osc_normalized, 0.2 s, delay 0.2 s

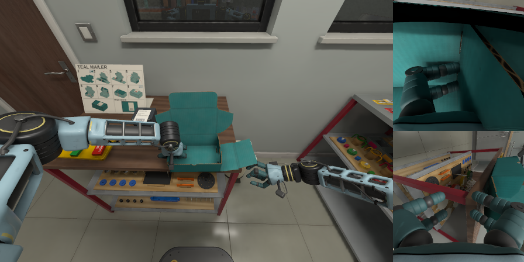R 416 -219 722, 19 84 -50, 11 49 86, 40, tips 19 -28 112, 19 28 112, -19 28 112, -19 -28 112. L 504 104 751, 30 8 -95, -6 100 6, 2, tips 19 15 107, 19 -3 106, -19 -5 106, -19 14 106. Base. Head 0 46. Camera 131 -1 1292, 70 0 -72, 0 -100 0

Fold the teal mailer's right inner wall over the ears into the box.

[0.052, 0.131, 0.176, 0.000, -0.001, 0.140, 0.30, 0.000, 0.000, 0.000, 0.000, 0.000, 0.000, 0.000, 0.000, 0.000, 0.000, 0.000, 0.000, 0.000, 0.000, 0.000, 0.000, 0.000, 0.000, 1.00, 0.000, 0.000, 0.000, 0.000, -0.006, 0.005, 0.000, 0.000, 0.000, 0.000, -0.005, -0.007, 0.000, 0.000, 0.000, 0.000, 0.000]
